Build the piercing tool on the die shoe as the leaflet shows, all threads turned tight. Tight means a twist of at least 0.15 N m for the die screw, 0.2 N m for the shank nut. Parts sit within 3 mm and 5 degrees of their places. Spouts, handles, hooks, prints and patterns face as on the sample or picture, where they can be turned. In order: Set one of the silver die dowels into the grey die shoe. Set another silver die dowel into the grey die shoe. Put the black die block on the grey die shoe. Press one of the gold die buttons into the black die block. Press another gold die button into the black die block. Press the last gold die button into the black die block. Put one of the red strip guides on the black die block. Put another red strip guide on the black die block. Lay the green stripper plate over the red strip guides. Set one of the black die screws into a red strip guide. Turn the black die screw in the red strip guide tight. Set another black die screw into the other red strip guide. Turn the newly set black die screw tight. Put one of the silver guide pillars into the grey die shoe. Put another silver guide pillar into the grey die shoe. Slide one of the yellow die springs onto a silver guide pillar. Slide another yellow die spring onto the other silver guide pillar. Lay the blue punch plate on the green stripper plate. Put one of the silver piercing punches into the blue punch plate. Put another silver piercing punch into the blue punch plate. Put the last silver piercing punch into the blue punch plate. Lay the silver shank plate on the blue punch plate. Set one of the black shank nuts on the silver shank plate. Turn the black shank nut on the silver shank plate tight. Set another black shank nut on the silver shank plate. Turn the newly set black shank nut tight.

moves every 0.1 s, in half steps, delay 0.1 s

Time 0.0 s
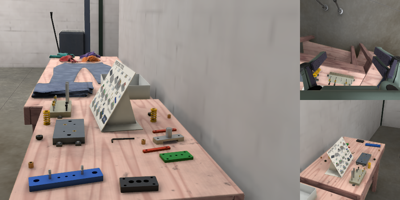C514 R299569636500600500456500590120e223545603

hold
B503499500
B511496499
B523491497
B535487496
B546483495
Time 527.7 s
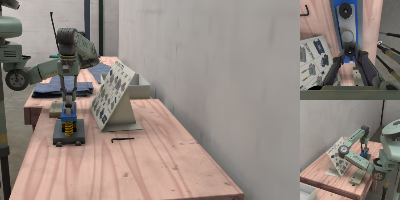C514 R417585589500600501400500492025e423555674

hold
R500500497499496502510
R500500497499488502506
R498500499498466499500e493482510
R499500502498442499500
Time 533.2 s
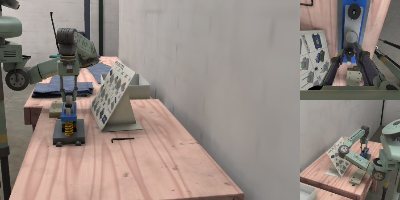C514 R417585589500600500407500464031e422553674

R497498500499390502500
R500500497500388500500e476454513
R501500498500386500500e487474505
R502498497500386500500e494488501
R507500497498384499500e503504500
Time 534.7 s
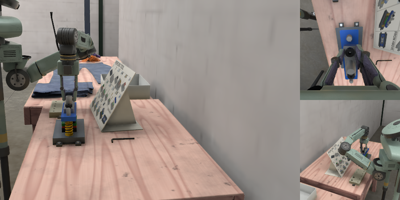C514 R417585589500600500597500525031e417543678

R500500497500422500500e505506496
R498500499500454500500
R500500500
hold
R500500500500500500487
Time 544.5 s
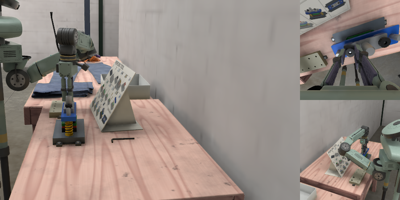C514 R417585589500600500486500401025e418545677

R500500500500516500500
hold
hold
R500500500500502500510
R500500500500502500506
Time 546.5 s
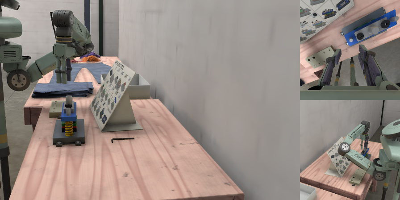C514 R409568603500600500475500403050e413540687

R478514541e491514537
R487516525e495512524
R495510511e497506510
R498504503
hold
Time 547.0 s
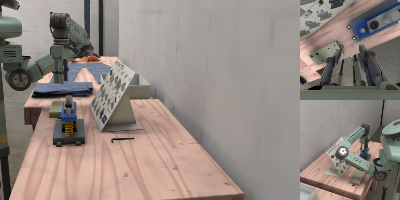C514 R404571613500600500475500403050e411543697

hold
hold
hold
hold
hold
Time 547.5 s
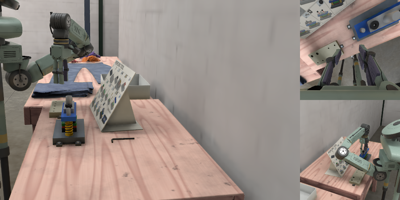C514 R404571613500600500475500403050e411543697

hold
hold
hold
hold
hold
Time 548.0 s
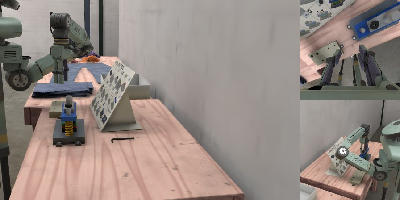C514 R404571613500600500475500403050e411543697

done
